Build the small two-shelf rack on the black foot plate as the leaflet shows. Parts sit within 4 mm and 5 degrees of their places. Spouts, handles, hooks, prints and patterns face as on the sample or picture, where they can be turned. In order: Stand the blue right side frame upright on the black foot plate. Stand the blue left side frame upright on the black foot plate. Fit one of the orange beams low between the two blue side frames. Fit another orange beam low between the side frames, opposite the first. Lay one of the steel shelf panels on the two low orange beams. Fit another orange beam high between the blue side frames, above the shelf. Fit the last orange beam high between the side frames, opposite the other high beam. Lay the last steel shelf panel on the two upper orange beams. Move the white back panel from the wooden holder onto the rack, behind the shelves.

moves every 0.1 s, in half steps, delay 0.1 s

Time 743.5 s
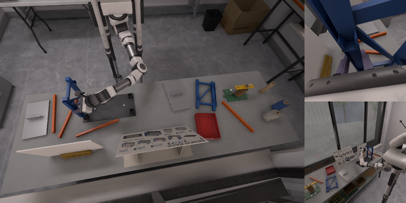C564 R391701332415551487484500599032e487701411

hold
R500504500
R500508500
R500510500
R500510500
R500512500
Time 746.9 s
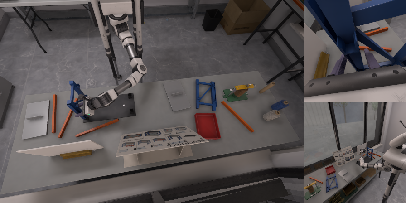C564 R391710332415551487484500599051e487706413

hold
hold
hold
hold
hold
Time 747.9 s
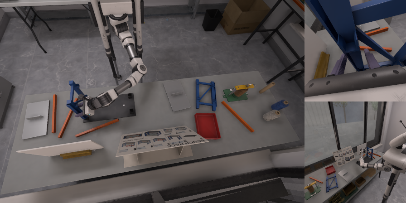C564 R391710332415551486484500599051e487706413

R575456513502498499500
R583456517506496498500
R586472521516490498500
R580494523526482498500
R572508523532476499500
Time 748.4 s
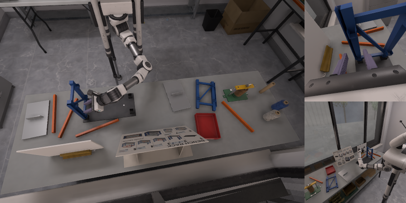C564 R410701335417553486479493597042e500703419

R567512522532474499500
R566512521532474499500
R566512521532474499500
R567512522532474499500
R567512522530474500500
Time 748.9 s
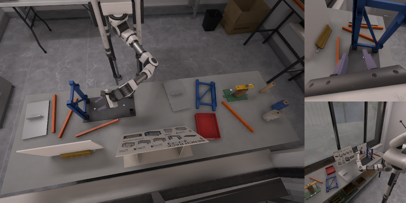C564 R428704341421559482457468585042e510703428

R567512522530472500500
R564512522530472500500
R564512522529472498500
R567512522527472500500
R567512522527472500500
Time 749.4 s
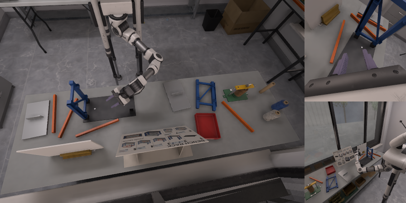C564 R443707345426564480440451563042e518702436

R567512522528470501500
R566512521528470501500
R566512521526470501500
R567510522526470501500e522498539
R567512522524468502500
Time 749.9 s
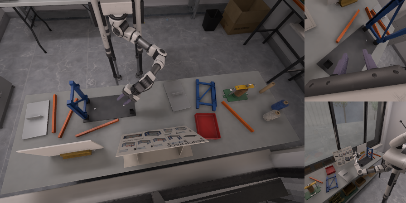C564 R460710351431569477428439532042e525700446

R567512522525468504500
R567512522524468502500
R567510522524466502500
R566512521524466502500
R566512521522466503500
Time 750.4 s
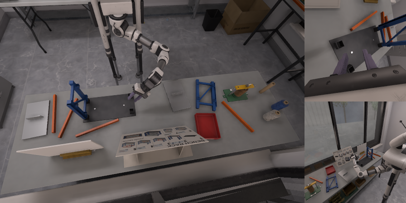C564 R477713356437573473425434497042e530699456

R567512522522468503500
R567510522521466504500
R567510522521466504500
R567512522521464504500
R567512522521466504500
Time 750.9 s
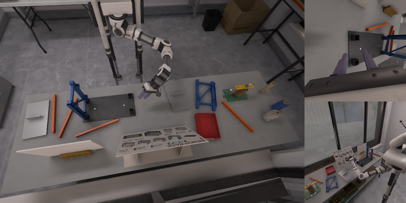C564 R494716361444577470433436463042e534696466

R567510522521464504500
R566510521518464504500
R567510522518464504500
R567512522516464505500
R567512522518464507500
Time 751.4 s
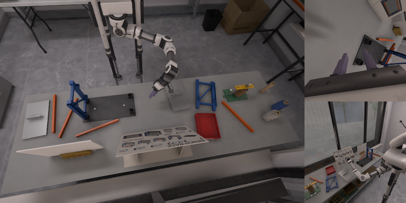C564 R512719367451581466454444431042e537693475

R567512522516464505500
R567510522515464506500e502500523
R567510522515462506500e502498523
R566512521515462506500
R567510522515462506500
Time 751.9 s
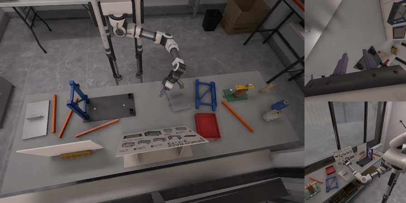C564 R528721372457583463480452415042e537693481

R567510522513462508500
R567510522512462509500
R568512521512462509500
R568510521510462507500
R567510522510462507500
